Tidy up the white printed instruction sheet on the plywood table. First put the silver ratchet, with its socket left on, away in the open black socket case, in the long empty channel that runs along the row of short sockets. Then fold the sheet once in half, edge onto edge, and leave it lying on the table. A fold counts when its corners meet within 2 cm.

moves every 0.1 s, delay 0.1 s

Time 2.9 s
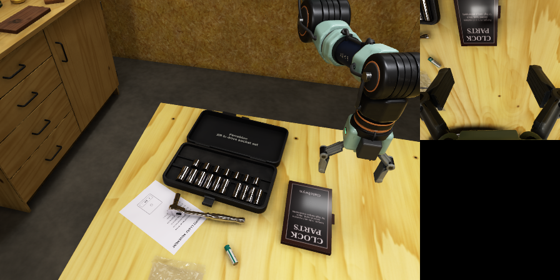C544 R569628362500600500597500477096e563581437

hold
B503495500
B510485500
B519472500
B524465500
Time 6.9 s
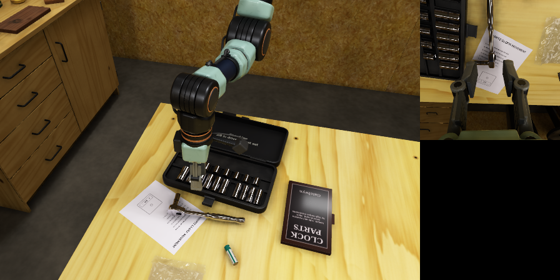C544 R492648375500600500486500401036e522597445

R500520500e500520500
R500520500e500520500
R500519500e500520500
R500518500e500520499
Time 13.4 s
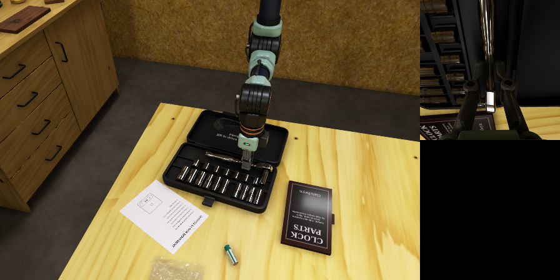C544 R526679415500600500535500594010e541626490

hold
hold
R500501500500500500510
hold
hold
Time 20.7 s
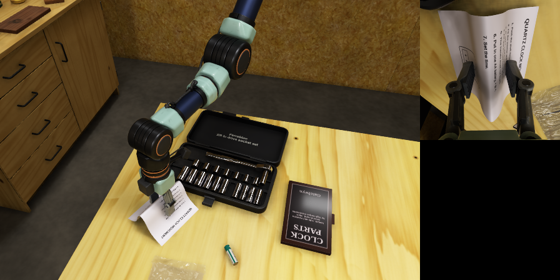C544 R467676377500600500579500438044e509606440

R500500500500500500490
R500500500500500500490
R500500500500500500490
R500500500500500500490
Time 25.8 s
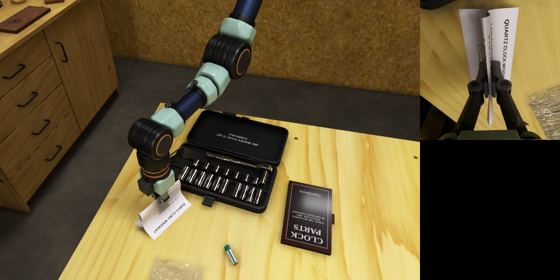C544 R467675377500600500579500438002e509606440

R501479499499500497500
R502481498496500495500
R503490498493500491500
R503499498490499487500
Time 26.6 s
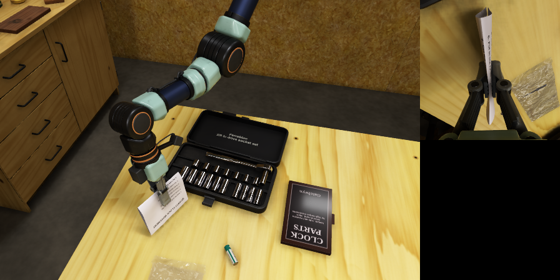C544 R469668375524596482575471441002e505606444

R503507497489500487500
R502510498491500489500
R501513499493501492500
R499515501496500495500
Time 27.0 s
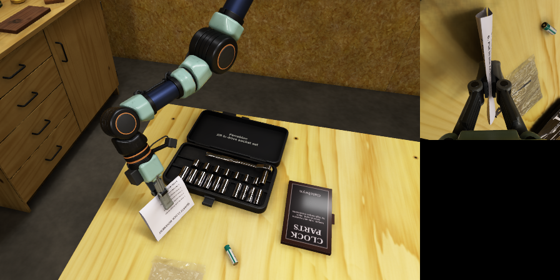C544 R471671374540586469568449447002e500604445

R496514503498500498500
R496510503
R499506502
hold
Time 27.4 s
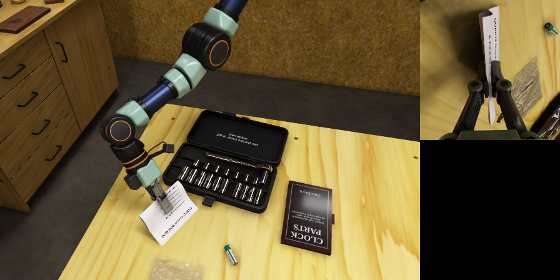C544 R470677375544583466565444449002e496601444

hold
hold
R500500500500500500540
R500500500500500500540
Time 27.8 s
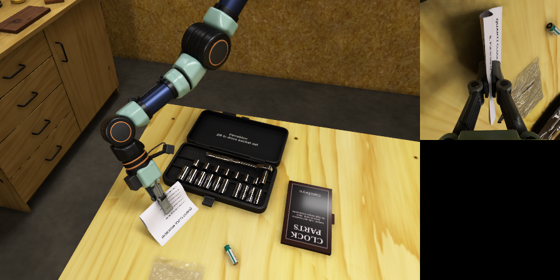C544 R470677375544583465565444449002e496601444

R500500500500500500540
R500500500500500500540
R500500500500500500540
R500500500500500500532
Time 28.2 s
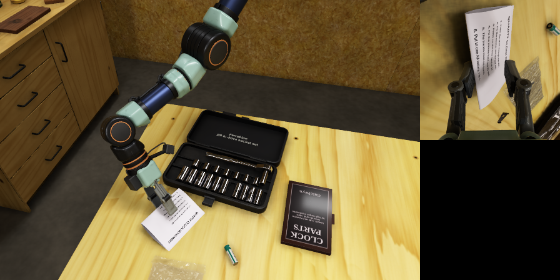C544 R470677375544583465565444449047e496601444

hold
hold
R498500502
R493501506
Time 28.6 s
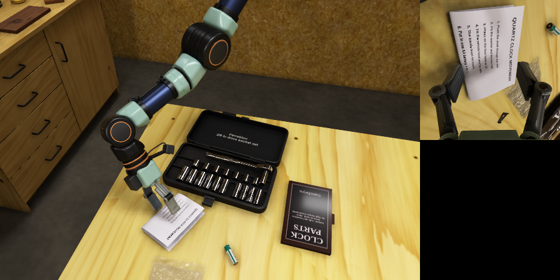C544 R470677375544583465565444449072e496601444

R488501510501498501500
R486499511502495503500
R487496509503489506500
R489494508506481511500
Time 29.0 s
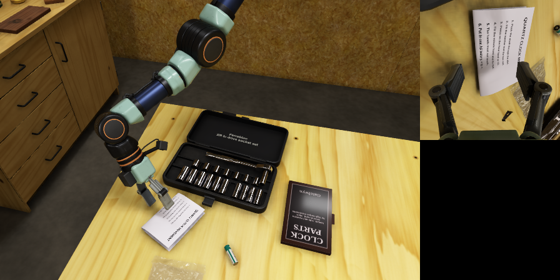C544 R465677379543585469570447452072e493598444

R491493505506474514500
R495494504505469515500
R497496503503467514500
R499498501500466513500
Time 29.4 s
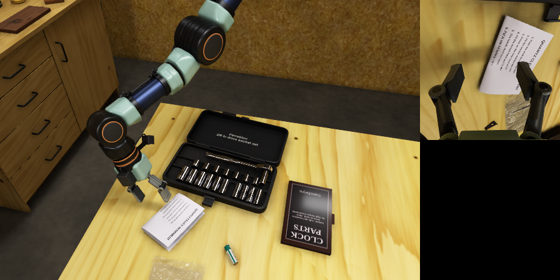C544 R461674381533594491592466482072e492594439

R500500500497466511500
R501501500497466511500
R501501500497466511500
R502501499497465511500
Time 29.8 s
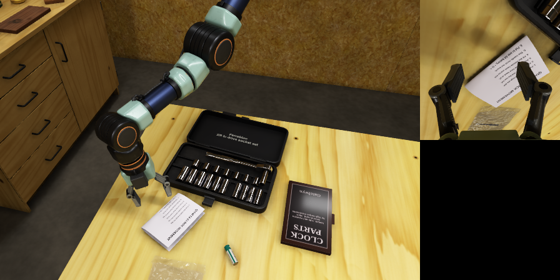C544 R461674381518598500593482531072e498597437

R502502500497467510500
R501501499497471509500
R500501499498477507500
R500501499499483505500
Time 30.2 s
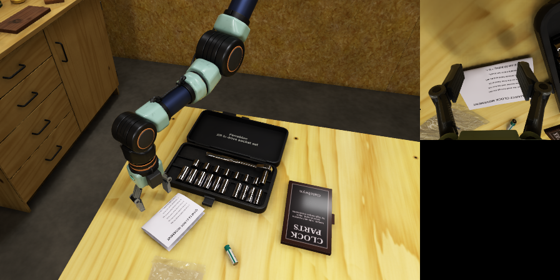C544 R462674381504600501571496570072e505603440

R500500500499490503500
hold
hold
R500500499
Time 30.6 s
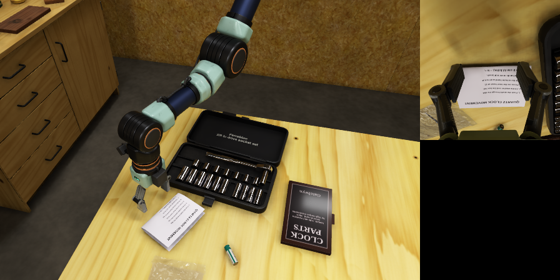C544 R462675381500600500561500579072e507606442

hold
R502502499
R505507496
R508512494
R509514493
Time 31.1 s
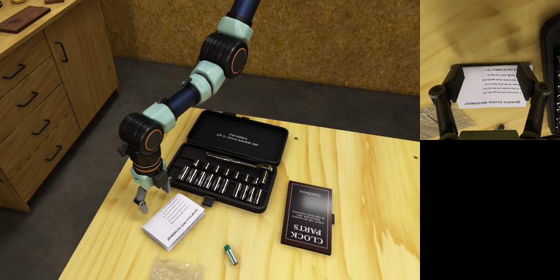C544 R462675381500600500562500579072e507605441

R507516495
R504516497
R501514499
R500511499
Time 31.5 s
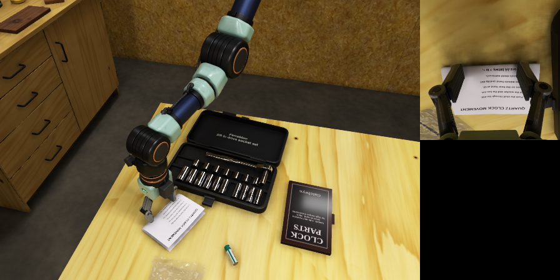C544 R466683378500600501562499579072e507604438

R500508500
hold
hold
hold
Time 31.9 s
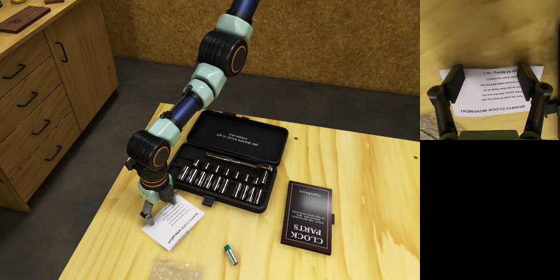C544 R466685378501600500562499579073e506602437

R500498501
R500490502
R499479502
R497470502
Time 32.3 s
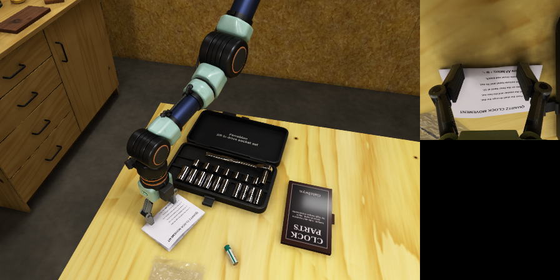C544 R466683378500600500562500579072e507604438

R493463504
R490460508
R490463508
R492469507
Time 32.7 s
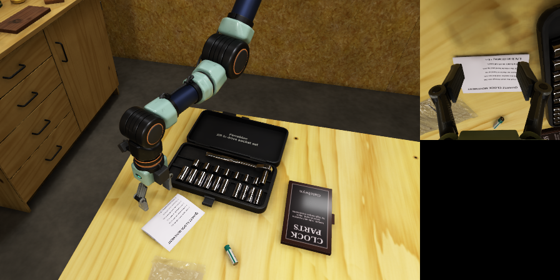C544 R463668380500600500562500579072e508606442

R495478505
R496486504
R498493502
hold
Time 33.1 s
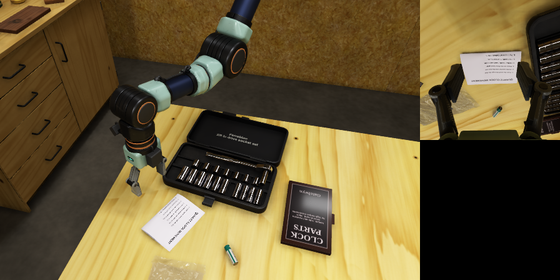C544 R460658382500600500562500579072e507606443

hold
hold
hold
hold
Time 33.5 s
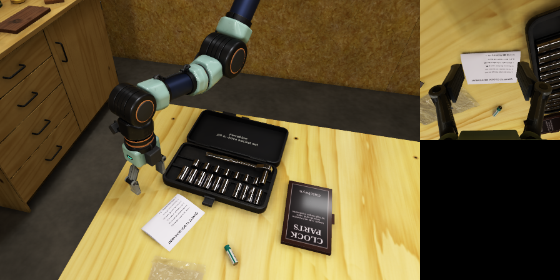C544 R460658382500600500562500579072e506606443

hold
hold
hold
hold
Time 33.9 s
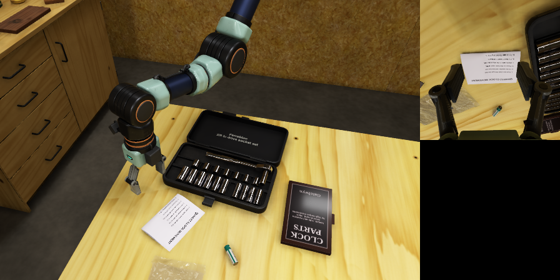C544 R460658382500600500562500579072e506606443

done
